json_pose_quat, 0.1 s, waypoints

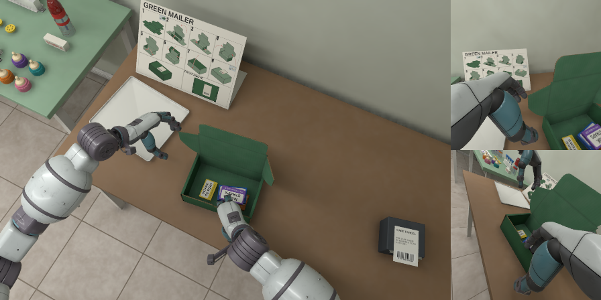R 569 -16 101, 1 1 -100, 82 58 1, 80, tips 21 8 153, 30 108 154, 6 108 154. L 731 254 191, 10 -50 -86, -100 -4 -9, 81, tips 22 -7 153, 30 -108 154, 5 -108 154. Base. Camera 339 -93 1260, 37 14 -92, 37 -93 0
{"right": {"position": [0.569, -0.016, 0.101], "rotation": [0.003, 0.460, 0.888, 0.005], "gripper": 0.080, "thumb": [0.021, 0.008, 0.153], "index": [0.030, 0.108, 0.154], "middle": [0.006, 0.108, 0.154]}, "left": {"position": [0.731, 0.254, 0.191], "rotation": [0.151, 0.689, -0.674, 0.219], "gripper": 0.081, "thumb": [0.022, -0.007, 0.153], "index": [0.030, -0.108, 0.154], "middle": [0.005, -0.108, 0.154]}, "base": [0.000, 0.000, 0.000]}

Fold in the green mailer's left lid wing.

{"right": {"position": [0.569, -0.016, 0.095], "rotation": [0.001, 0.461, 0.888, 0.003], "gripper": 0.081, "thumb": [0.021, 0.007, 0.153], "middle": [0.006, 0.109, 0.155]}, "left": {"position": [0.732, 0.255, 0.190], "gripper": 0.080, "middle": [0.006, -0.108, 0.154]}, "base": [0.001, 0.000, 0.000]}
